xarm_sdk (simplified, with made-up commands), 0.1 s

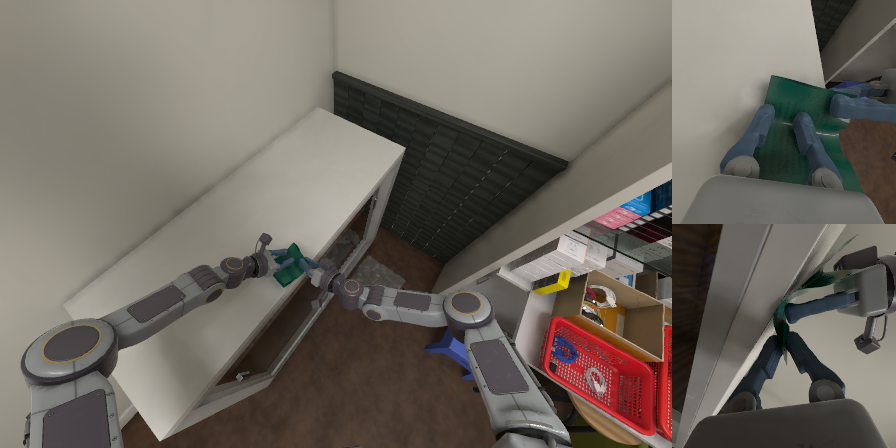R 474 64 946, 67 70 -25, -41 63 66, 2. L 500 124 937, 43 -64 -64, -83 -56 0, 22. Base. Head -6 60. Camera 226 -7 1602, 49 -5 -87, -10 -99 0
right.set_servo_cartesian([473.5, 63.9, 945.7, 110.9, 45.2, 151.7])
right.set_gripper_position(21)
left.set_servo_cartesian([500.2, 123.6, 936.8, 179.8, -50.1, -56.1])
left.set_gripper_position(259)
base.move(0.0, 0.0, 0.0)
head.move(-5.8, 60.3)

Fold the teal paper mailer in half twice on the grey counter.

right.set_servo_cartesian([480.8, 85.5, 949.4, 118.8, 60.1, 161.8])
right.set_gripper_position(63)
left.set_servo_cartesian([508.5, 142.6, 935.2, 180.2, -53.6, -54.8])
base.move(0.1, 0.2, 0.0)
head.move(-5.9, 60.3)
